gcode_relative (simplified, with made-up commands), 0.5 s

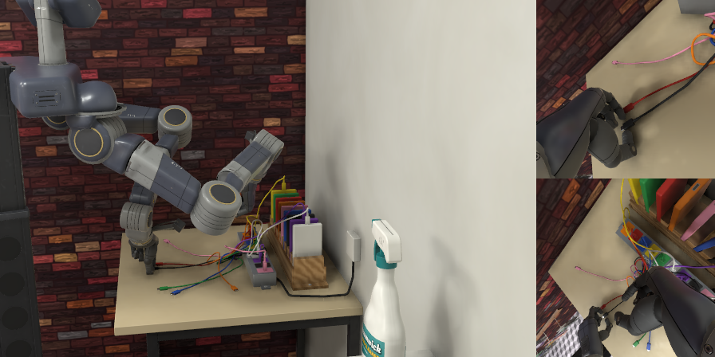R 416 -45 173, -77 43 -48, 61 25 -75, 10, tips 15 29 124, 15 65 125, 6 44 74, -10 40 66, -21 39 59. L 247 18 -3, 3 8 -100, -36 -93 -9, 10, tips 17 -29 106, 18 -65 108, 6 -44 74, -10 -41 66, -22 -39 59. Base. Camera -228 -1751 739, 41 88 -26, 91 -42 -1

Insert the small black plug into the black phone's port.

T1 G91 G1 X0.0 Y0.0 Z0.0 A0.0 B0.0 C0.0 S16.9
T1 M100 (thumb) -0.1 -5.0 0.0
T1 M100 (index) -0.1 5.5 0.3
T2 G91 G1 X1.7 Y-1.1 Z0.1 A0.0 B0.0 C0.0 S4.1
T2 M100 (thumb) -0.4 -4.8 0.9
T2 M100 (index) 0.9 5.3 0.0
